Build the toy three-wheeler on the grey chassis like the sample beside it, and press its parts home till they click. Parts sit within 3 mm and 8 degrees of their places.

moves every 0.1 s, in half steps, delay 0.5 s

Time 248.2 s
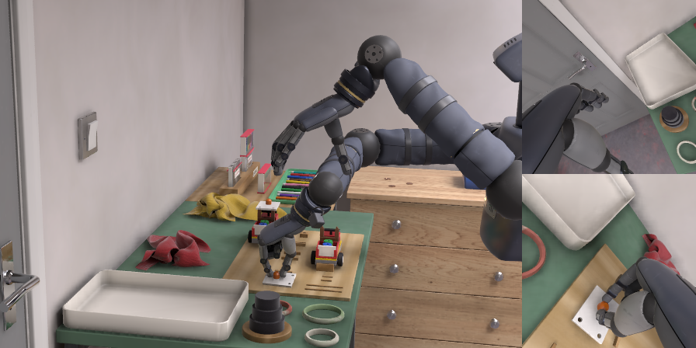C514 R510665698502599516400501505004t515532625i516558626m507545564r490542558l478541552e561609765 L523586615500600500600500495096t515512623i521394624m504394625r487393622l472396602e602586579

Rt500500499m500500504l500500503
Rt500501500r500499506l501498505
Ri500500499m500497505l500499503
R501498502t500501500m500498505r500499505
R499490503489500502500r500500502l500500502
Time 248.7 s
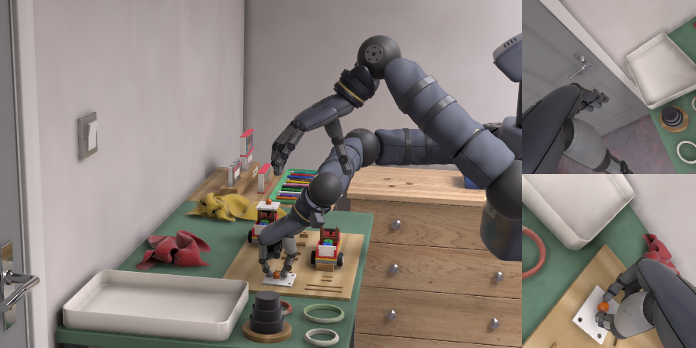C514 R510665698502599516400501505009t515529625i516561626m507545564r490542558l478541552e561609765 L523586615500600500600500495096t515512623i521394624m504394625r487393622l472396602e602586579

R500480504479500501500r500500502
R502480506478500502500m499501502
R502484503482500502500
R501492502488500500500l500499501
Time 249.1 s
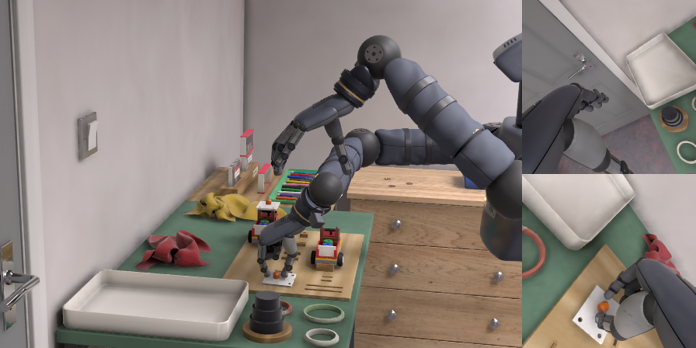C514 R510665698502599516400501505011t515529624i515565626m507544569r490541563l478540556e561609765 L523586615500600500600500495096t515512623i521394624m504394625r487393622l472396602e602586579

hold
hold
Rt500503500i500497500l501500501
Rt500504500i500496500
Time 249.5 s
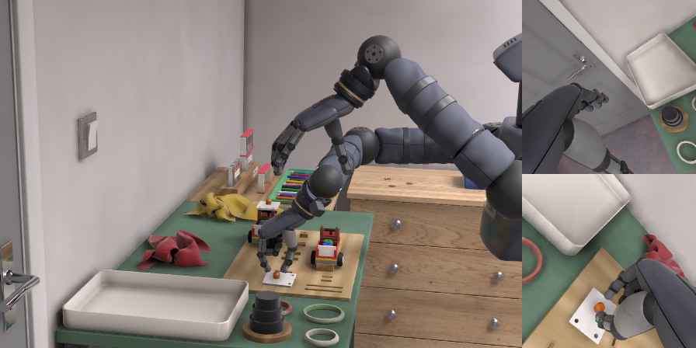C514 R510662698500600505400500505009t515530624i515565625m507543573r490541566l478540558e562609771 L523586615500600500600500495096t515512623i521394624m504394625r487393622l472396602e602586579

Rt500504500
Rt500504500i501496500
Rt500503500i501496500
Rt500503500i501496500
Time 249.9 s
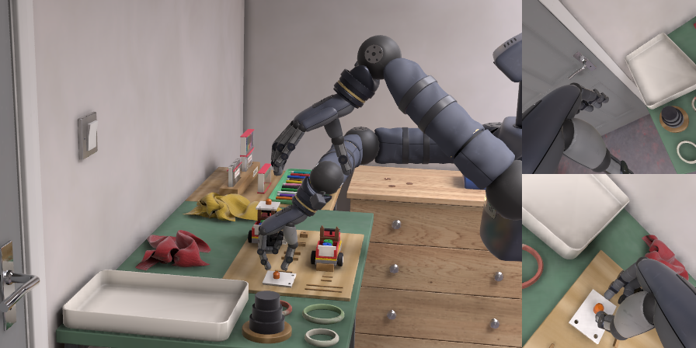C514 R510661698500600500400500505009t515530624i515565625m506543574r490541566l478539559e562610774 L523586615500600500600500495096t515512623i521394624m504394625r487393622l472396602e602586579

Rt500504500i500496500
Ri500496500
Rt500504500i500496500
Rt500504500i501495500
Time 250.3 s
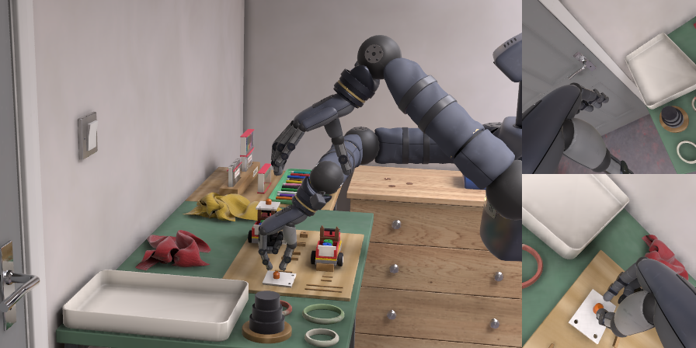C514 R510661698500600500400500505003t515534624i516561625m506543574r490541566l479539560e562610774 L523586615500600500600500495096t515512623i521394624m504394625r487393622l472396602e602586579

Rt500504500
R500506500t500503499i501496499l500500499
R500512500t501513496i502486495m500500498r500500498l500500498
R500516500t500506498i500493498m501500497r500500497l501500497
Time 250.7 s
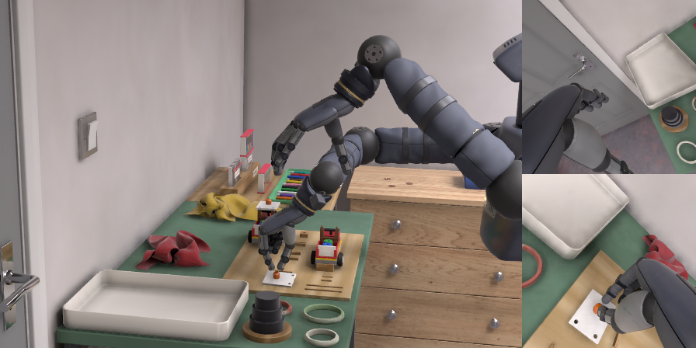C514 R510661698500600500400500505000t515538624i516556625m506543574r490541566l479539560e562610774 L523586615500600500600500495096t515512623i521394624m504394625r487393622l472396602e602586579

R501516502t500505499i500495499m501500497
R501520502t501514495i502485494m500500497r500500497l500500497
R501524502t503524489i505475488m500500497r500500497
Rt501511497i502491497m500500497l500500498
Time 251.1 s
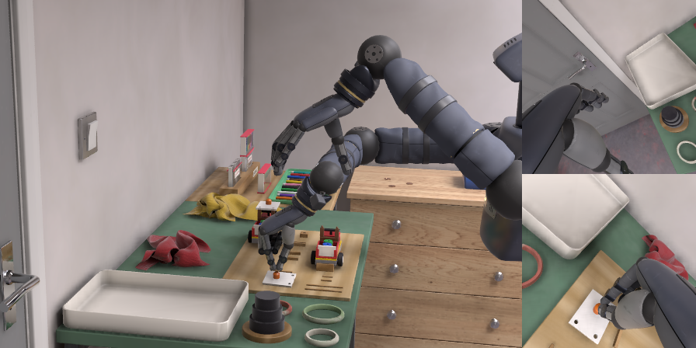C514 R510661698500600500400500505000t515541625i517553626m506543574r490541566l479539560e562610774 L523586615500600500600500495096t515512623i521394624m504394625r487393622l472396602e602586579

Rt501504500i500499500m500500499l500501500
Rt504526490i505475488m500501498r499501498l500501499
Rt503517494i503483493
R499520503t503520492i504479491l500501499
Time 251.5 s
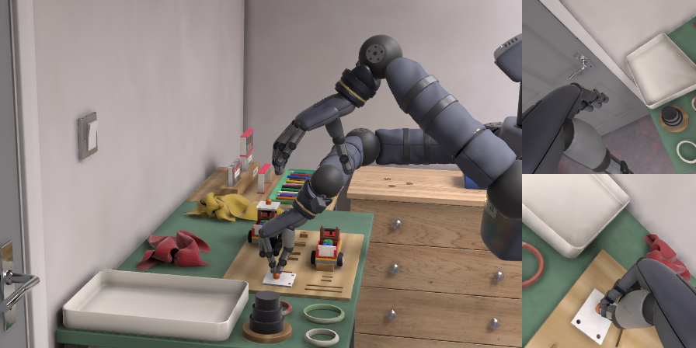C514 R510663698499600499400499505000t515541624i517551625m507543570r490541563l479539557e562611773 L524586615500600500600500495096t515512623i521394624m504394625r487393622l472396602e602585579

R499510503t503514495i503485494e501510502
R499498503t502508497i502490496m500499501r500500501
R499490503503502498500t501505498i500494498m500499503r500500502l501499502
R499484503504504500500t501506498i499493498l500500502
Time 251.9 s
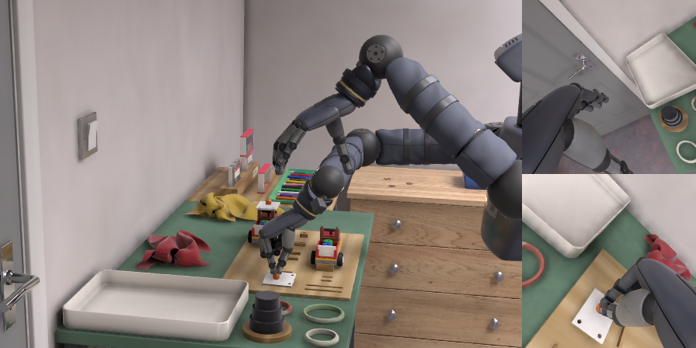C514 R510663698499600499400499505000t514543625i517552626m506544568r490541560l479540555e562611773 L524586615500600500600500495096t515512623i521394624m504394625r487393622l472396602e602586579

R502488499507508500500t501501499i499498499m500500503r500500502l500500502
R501494497513510499500t501491500i499507500m500500504r500500502l500500502
R500500496516512499500t501486500i498515500m500500505r500500502
R500500496516514499500t501488500i498518501r500500502l500500502
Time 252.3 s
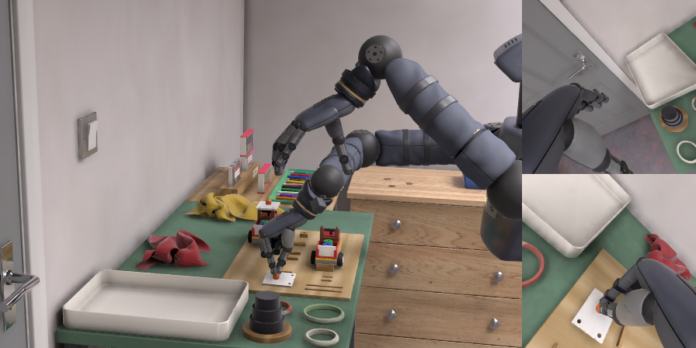C514 R510662698500600500400500505000t514543625i518552626m506544567r490541559l478541554e562612773 L523586615500600500600500495096t515512623i521394624m504394625r487393622l472396602e602586579

R501500497516514499500i499510499r500500502
R500500500514514500500i500504499r500500502l500500501
R500500500510510501500
R500500500506504501500r500499501
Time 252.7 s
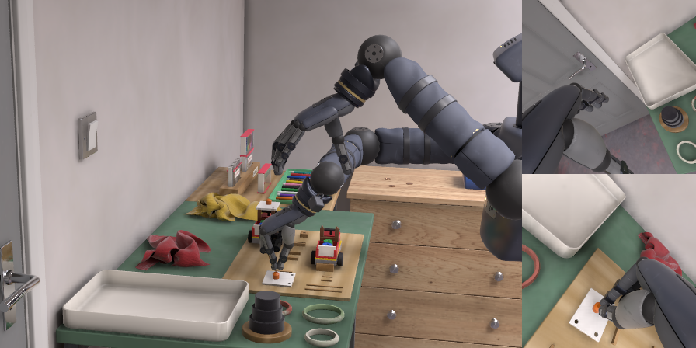C514 R510660698501600506401500511000t514539625i517551625m506543571r490541562l478540556e561609769 L523586615500600500600500495096t515512623i521394624m504394625r487393622l472396602e601586579

R500500500503502501500l501499501
Rr500499501
hold
hold
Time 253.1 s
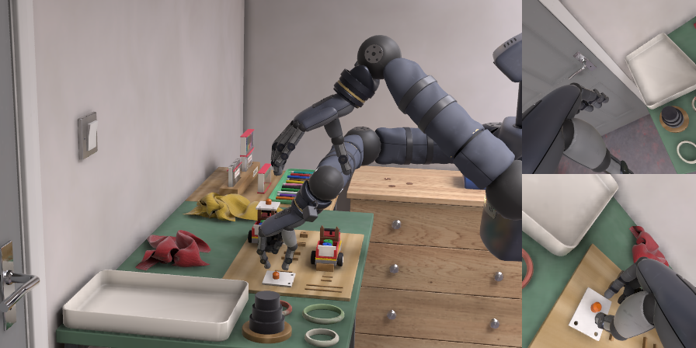C514 R510660698503598517402499521012t515527625i515566626m506544575r490541565l478540558e561607761 L523586615500600500600500495096t515512623i521394624m504394625r487393622l472396602e602586579

R500504500500498500500
R499508503500496500500
R499516503
R501522502500498500500t500506500i500496500
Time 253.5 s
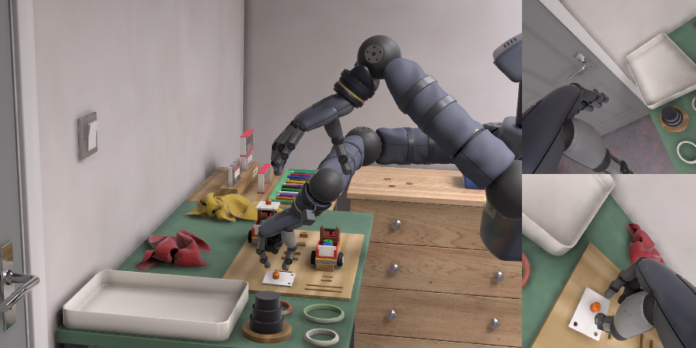C514 R510660698503598520403498524013t515527625i515566625m506544575r490540566l479539559e561607758 L523586615500600500600500495096t515512623i521394624m504394625r487393622l472396602e602586579

R502520499i500495500
R500512500t500506500i500495500
Rt500506500i500495500
Rt500506500i501495500
Rt500502499i500498499
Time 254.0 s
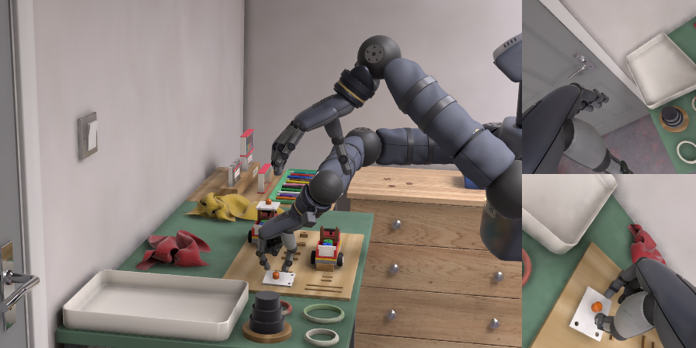C514 R510662698502598520402498522013t515527625i515566625m506544575r490540566l479539559e561608759 L523586615500600500600500495096t515512623i521394624m504394625r487393622l472396602e602586579

Rt501506498i501494498m500500499r500500499l500500499
Rt501510496i502490496m500500497r500500497l500500497
Rt501511496l501500497
Ri502490497m500500497r500500497
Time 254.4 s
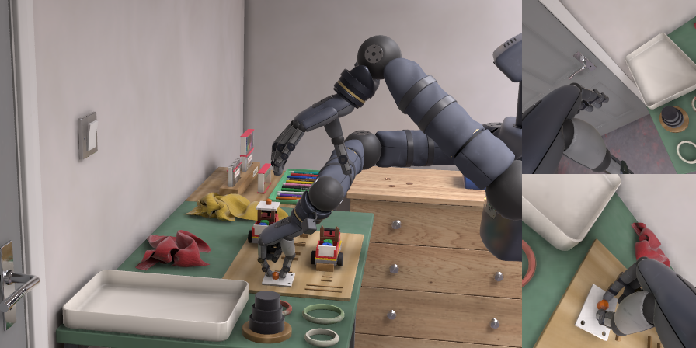C514 R510665698502598520402498521004t515533625i515561626m506543575r490540566l479539559e561609759 L523586615500600500600500495096t515512623i521394624m504394625r487393622l472396602e602586579

R501488502500502500500t501511497i501490497m500500497r500500497l501501498
R507470507498508501500m500500497l501501498
R520438528496526505500m500500497r500500497l500500498
R536412548497546509500m500500497r500500497l500500498
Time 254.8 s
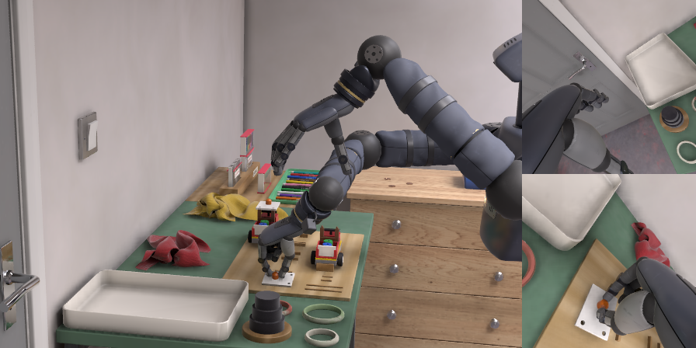C514 R510665698502598520402498521002t515535625i516560625m506544573r490540564l478539557e561609759 L523586615500600500600500495096t515512623i521394624m504394625r487393622l472396602e602586579

R550404570493564512500e506420534
R560414583491578513500m500500497r500501497l500501498e513396535
R565442589490586511500e518404536
R565474589491586508500m500500497l500501498e521422536
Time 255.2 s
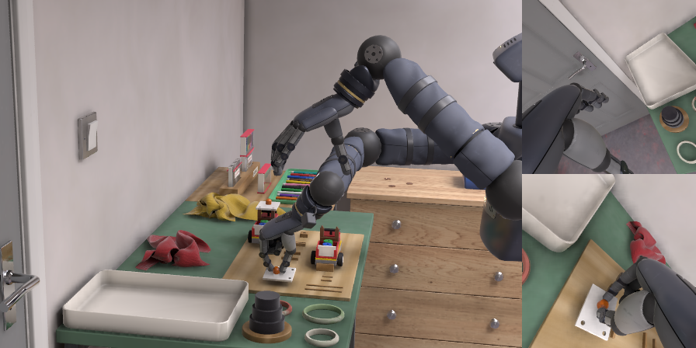C514 R511661699502598519404497526002t515535624i516560625m507544569r490540561l479540555e561608760 L523586615500600500600500495096t515512623i521394624m504394625r487393622l472396602e602586579

R563492590493586507500e525430539
R562498589492586505500m500501498r500501499l500501499e530428540
R561502584491584504500e537426538
R557506578491576501500e540430533
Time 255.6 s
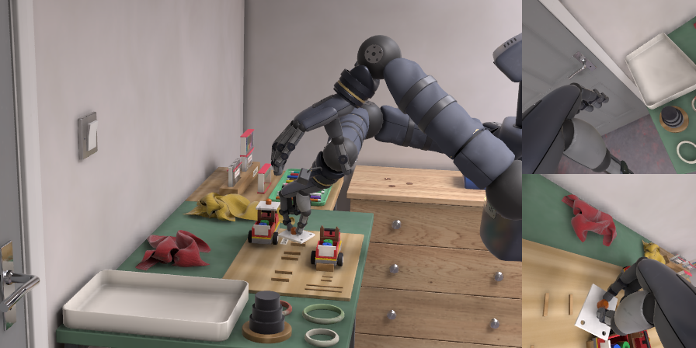C514 R522642714501599512429492570002t515535624i516560625m507544566r490540558l479541552e562592767 L523586615500600500600500494096t515512623i521394624m504394625r487393622l472396602e602586579

R540514555494554499500r499502499e530454521
R522520531497532499500e512484511
R509516513499514498500
R502506503
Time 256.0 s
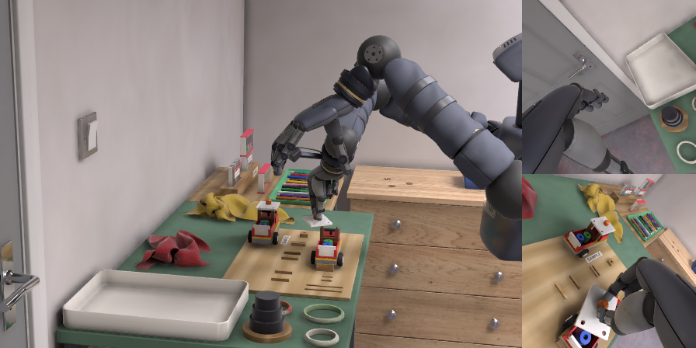C514 R535641733500600504484496599002t515535624i516560625m507545563r490541557l478542551e568576776 L523586615500600500600500494096t515512623i521394624m504394625r487393622l472396602e602585579

hold
hold
R502500499500502500500
R502504499
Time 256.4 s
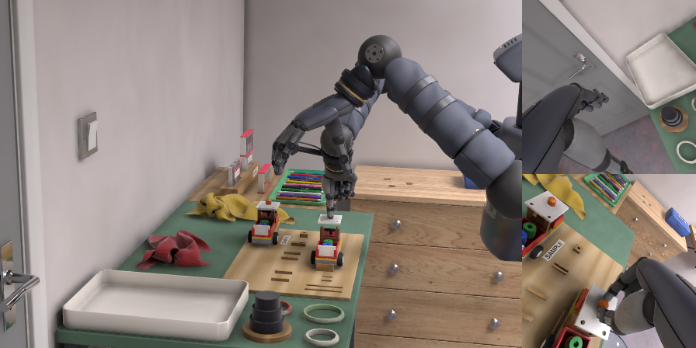C514 R543644743499600500518500598002t515535624i516560625m507545563r490543556l478542551e574566781 L523586615500600500600500495096t515512623i521394624m504394625r487393622l472396602e601586579

hold
R500504500
R500508500
R501510502
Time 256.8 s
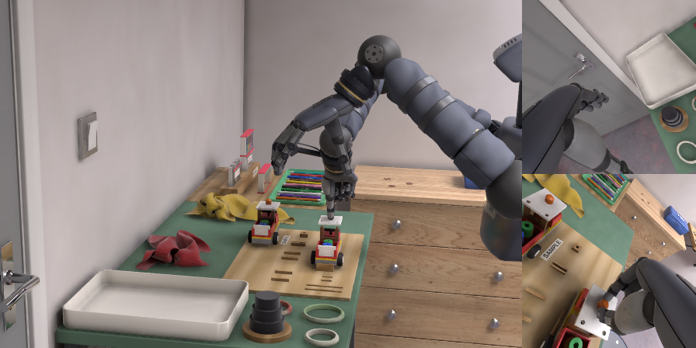C514 R543644743500600500519500598002t515535624i516560625m507545563r490543556l478542551e574567781 L523586615500600500600500495096t515512623i521394624m504394625r487393622l472396602e601586579

R501506502
hold
R500502500
hold
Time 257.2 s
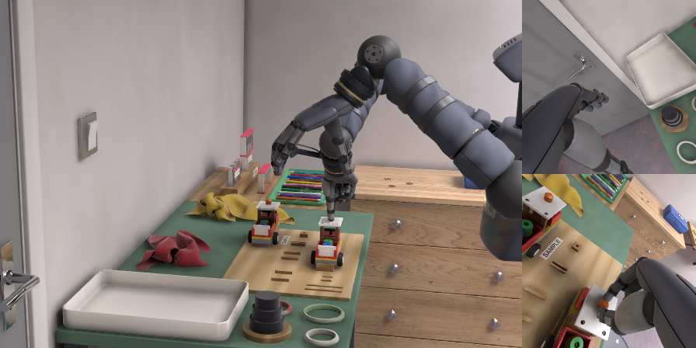C514 R543645743500600500520500598002t515535624i516560625m507545563r490543556l478542551e573567781 L523586615500600500600500495096t515512623i521394624m504394625r487393622l472396602e601586579

Rt501508498i501492498
Rt500503499i500497499
Rt500499500i500501500
Rt500498500i500502500
Rt500497500i500503500
Rt500496500i500503500
Ri499503500
Rt500496500i499503500
R500500500i499503500
R500494500i500503500
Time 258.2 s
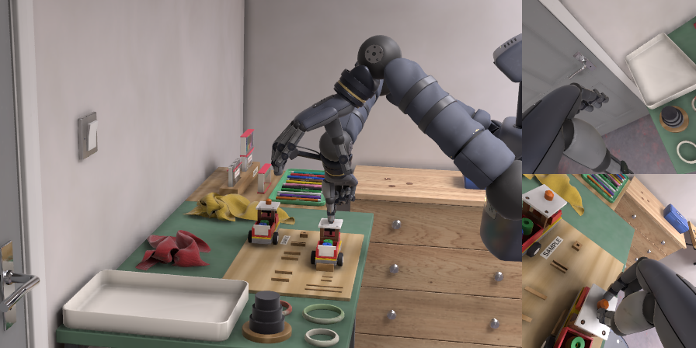C514 R543646743500600500520500598005t515534624i516562625m507545563r490543556l478542551e573568781 L523586615500600500600500495096t515512623i521394624m504394625r487393622l472396602e601586579

R500484500t500497500
R499474498t500499500i500499500m500499504r500499502l500499501
R498470494t500504500i500497500m499499511r501497510l501497509
R499474487i500496500
R496484479t500504500i500496500r500499507
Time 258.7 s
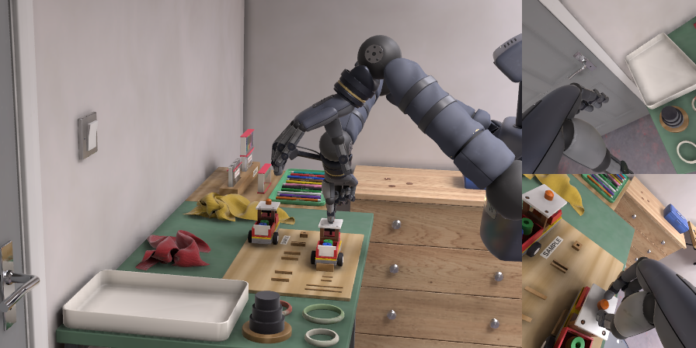C514 R543646743500600500520500598009t515531624i515564625m507545563r490543556l478542551e573568781 L523586615500600500600500495096t515512623i521394624m504394625r487393622l472396602e601586579

R495506474t500504500i500496500
R497524476i501496500m500500501
R496530483t500503500i501496500
R497528492t500503500i501496500
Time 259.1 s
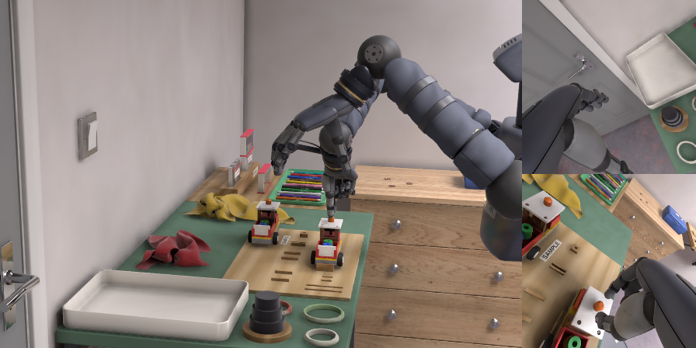C514 R543641742500600500520500598010t515529624i515565625m507544567r490541559l478540553e574566781 L523586615500600500600500495096t515512623i521394624m504394625r487393622l472396602e601586579

R499520498t500502499i500498499
R500514500t501511496i501489496m500500498r500500498l500500498
R500514500t500503499i500497499m501500500r500500501l501500500
R502516499t501511497i502489497m500500498r500500499l500500498
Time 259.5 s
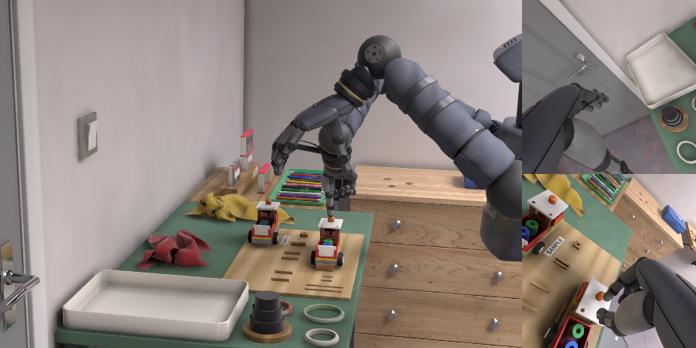C514 R542642737500600500520500598003t515535624i516560625m506544574r490540566l479539560e573567777 L523586615500600500600500495096t515512623i521394624m504394625r487393622l472396602e601586579

R501520497t502518492i503482492m500500497r500500497l500500497
R499524498t502522490i504478489r500500497l501500497
Rm500500497r500500497l501501497
Rm500500497r500500497
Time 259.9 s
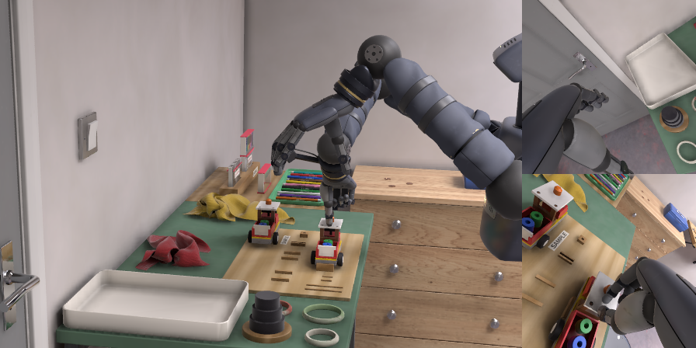C514 R542646736500600500520500598000t515539623i516555624m506544574r490540565l479539559e571569775 L523586615500600500600500495096t515512623i521394624m504394625r487393622l472396602e601586579

Rm500500497l500500498
Rm500500497r500500497l500500498
Ri503480490m500500497l500500498
R498522497t503519491m500500497r500501497l500501498
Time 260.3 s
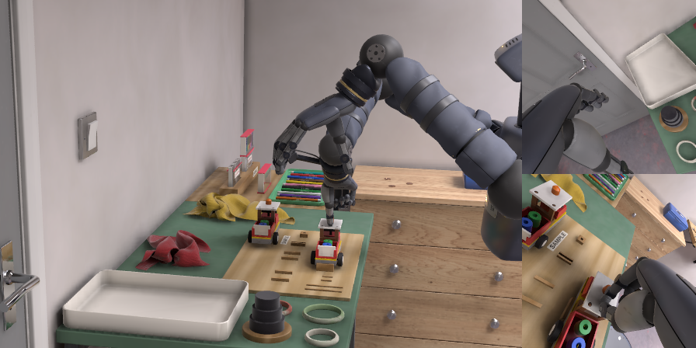C514 R542647737499600501520499598000t516543622i518552623m506544571r490540563l479539556e571570775 L524586615500600500600500494096t515512623i521394624m504394625r487393622l472396602e601586579

R498510497m500500497
R498496497m500501498l500501499
R500484496i503481491m500501498r500501499l500501499e506486498
R503466498t503518492m500501499e512476500
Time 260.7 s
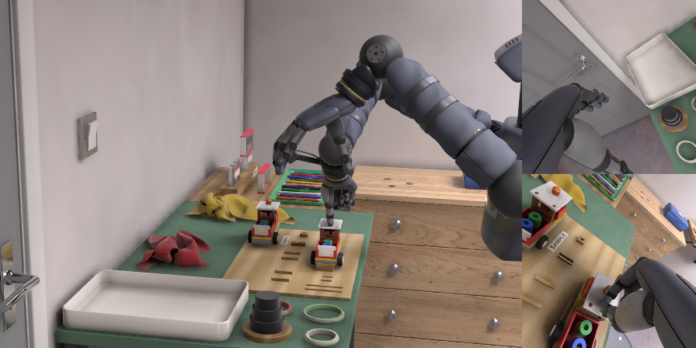C514 R542647737499600501520499598000t515543622i517552623m506544567r490540560l479540554e571570775 L524586615500600500600500495096t515512623i521394624m504394625r487393622l472396602e602586579

R511438498t502507497i501491496m500500502r500500501l500500501
R513412499t501487502i499511501m500500505r500499503l500499503
R516400499t500474502i498525501m500499509r500499508l500499505
R516404499t500474502i498525502m500499505l500499504e539444498
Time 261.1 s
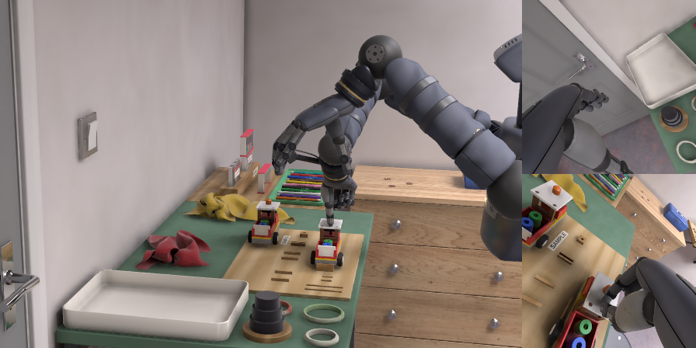C514 R542647736500600500520500598000t515543622i518552624m506544564r490541557l478541552e571569775 L523586615500600500600500495096t515512623i521394624m504394625r487393622l472396602e602586579

R515430497i499517501m500500503e540446488
R517458496m500500504r500500502l500500502e527464490
R517482496r500500502
R515496497
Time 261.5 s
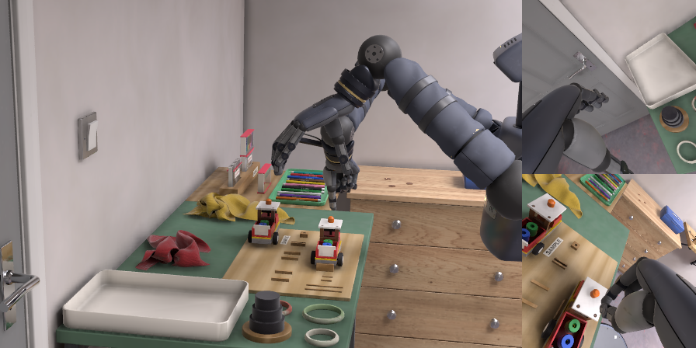C514 R543634736500600500520500598000t515541622i517553624m506545565r490541558l478541552e575563776 L523586615500600500600500495096t515512623i521394624m504394625r487393622l472396602e602586579

R515500497l501499502
R517500496l501499502
R517500496
R513500499
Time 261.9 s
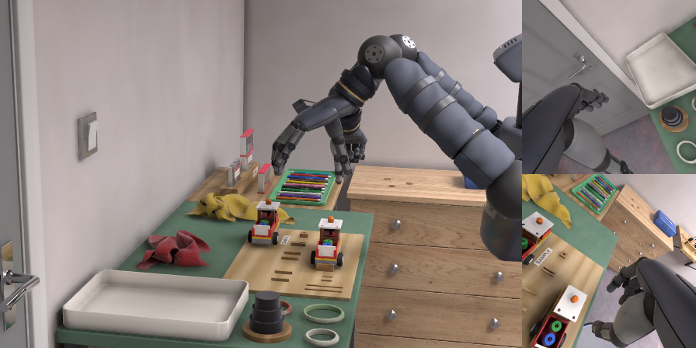C514 R547618735500600500520500598030t515516624i515578626m506544572r490540565l478540557e582552775 L523586615500600500600500495096t515512623i521394624m504394625r487393622l472396602e601586579

R510500501
R506500501
hold
hold
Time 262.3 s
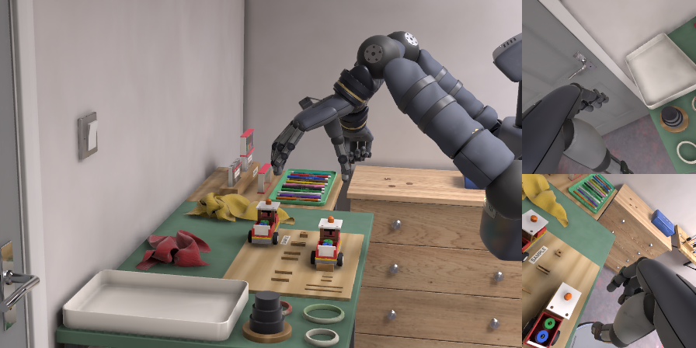C514 R551618734500600500520500598031t515515624i515579626m506544574r490540566l479539559e583551775 L523586615500600500600500495096t515512623i521394624m504394625r487393622l472396602e602585579

hold
hold
hold
hold
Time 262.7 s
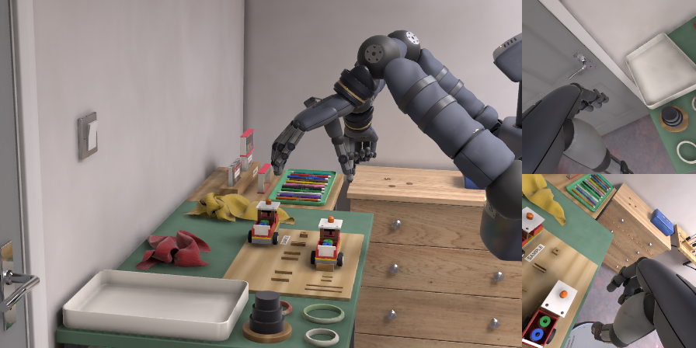C514 R553618734500600500520500598031t515515624i515579626m506544574r490540566l479539559e584551776 L523586615500600500600500495096t515512623i521394624m504394625r487393622l472396602e602585579

hold
hold
hold
hold
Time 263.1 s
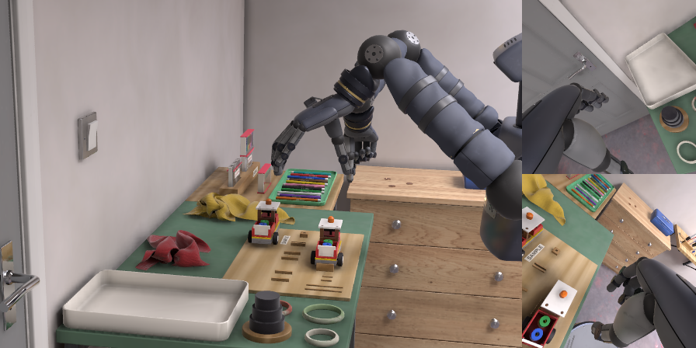C514 R553618734500600500520500598031t515515624i515579626m506544574r490540566l479539559e584551776 L523586615500600500600500495096t515512623i521394624m504394625r487393622l472396602e602585579

hold
hold
hold
hold
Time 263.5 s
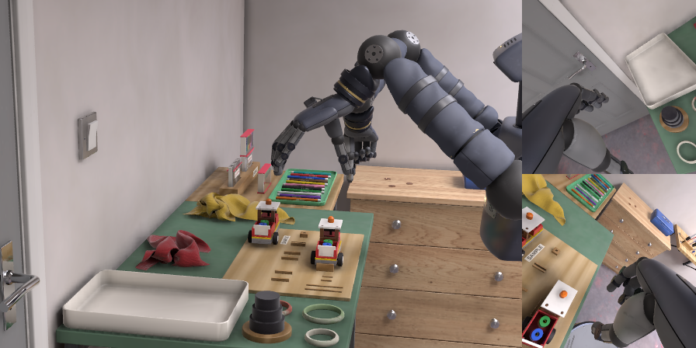C514 R553618734500600500520500598031t515515624i515579626m506544574r490540566l479539559e584551776 L523586615500600500600500495096t515512623i521394624m504394625r487393622l472396602e602585579

done
